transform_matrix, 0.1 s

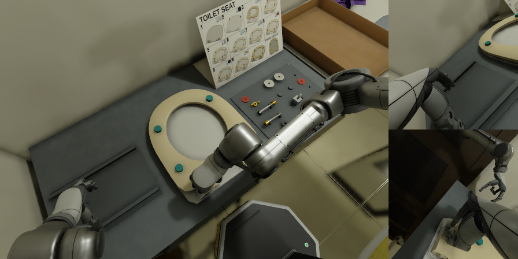R 394 149 52, 3 5 -100, -1 100 5, 9, tips 16 32 134, 17 69 135, 7 46 77, -11 45 68. L 535 456 102, 0 -1 -100, -98 18 0, 83, tips 10 -1 134, 25 -101 135, 7 -101 136, -11 -43 71. Base. Camera 295 226 711, 40 -22 -89, -56 -83 -4
right matrix: -1.000 -0.007 0.029 0.394 -0.005 0.999 0.054 0.149 -0.029 0.054 -0.998 0.052; gripper: 0.009; thumb: 0.016 0.032 0.134; index: 0.017 0.069 0.135; middle: 0.007 0.046 0.077; ring: -0.011 0.045 0.068
left matrix: -0.182 -0.983 -0.001 0.535 -0.983 0.182 -0.006 0.456 0.006 0.000 -1.000 0.102; gripper: 0.083; thumb: 0.010 -0.001 0.134; index: 0.025 -0.101 0.135; middle: 0.007 -0.101 0.136; ring: -0.011 -0.043 0.071
base: 0.000 0.000 0.000

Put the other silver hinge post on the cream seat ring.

right matrix: -1.000 -0.007 0.029 0.394 -0.005 0.998 0.055 0.149 -0.029 0.054 -0.998 0.052; thumb: 0.015 0.032 0.134; middle: 0.007 0.047 0.079; ring: -0.011 0.043 0.071
left matrix: -0.182 -0.983 -0.001 0.534 -0.983 0.182 -0.005 0.456 0.005 0.000 -1.000 0.103; gripper: 0.084; ring: -0.011 -0.044 0.071
